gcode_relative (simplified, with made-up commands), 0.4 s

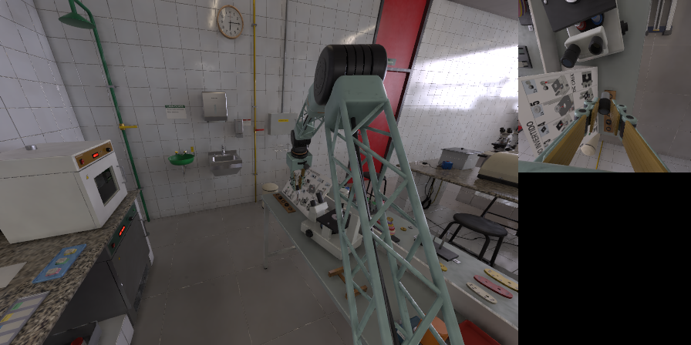R 911 -357 242, 27 -19 -94, 12 98 -16, 28. Base. Camera 68 180 713, 88 -30 -37, -32 -95 0

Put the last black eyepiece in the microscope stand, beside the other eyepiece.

G91 G1 X-72.4 Y-13.5 Z31.0 A-1.0 B4.5 C0.5 S14.6
